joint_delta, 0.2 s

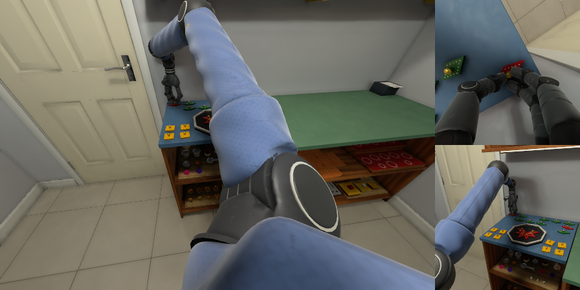R joints -55 136 6 51 -54 53 99, 806 -882 812, 0 0 -100, 100 -4 0, 2, tips 0 -12 177, 15 15 179, -15 9 177. Torso joints 444. Base. Head -64 39. Camera 92 -83 1271, 34 -69 -63, -90 -44 0

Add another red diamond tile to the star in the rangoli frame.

R518500492508496503488499t500504499i500496499m500500500 B500500500
